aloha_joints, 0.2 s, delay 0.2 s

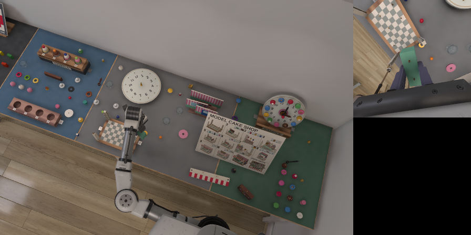R joints -95 94 83 82 -93 -98 122, 584 470 189, -1 0 -100, 94 -34 -1, 29. Torso joints 651. Base. Camera 188 170 1643, 34 9 -94, 35 -94 3
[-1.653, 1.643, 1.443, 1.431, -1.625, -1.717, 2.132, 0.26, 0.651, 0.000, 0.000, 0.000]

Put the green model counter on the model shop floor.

[-1.653, 1.644, 1.443, 1.433, -1.625, -1.718, 2.129, 0.19, 0.651, -0.001, 0.061, 0.000]
